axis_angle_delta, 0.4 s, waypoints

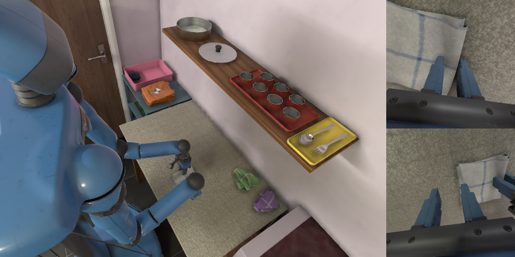R 425 -139 94, 8 24 -97, -1 97 24, 35. L 483 23 14, 0 -5 -100, -1 100 -5, 25. Base. Camera 106 -534 1147, 40 53 -75, 84 -53 7

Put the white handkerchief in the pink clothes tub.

right position: 0.0 0.0 -0.1; rotation: 0.63 -0.42 -0.65 0.2
left position: -0.1 -0.3 0.0; rotation: 0.15 0.99 0.04 0.2; gripper: 1.5
base: 0.0 0.1 0.0
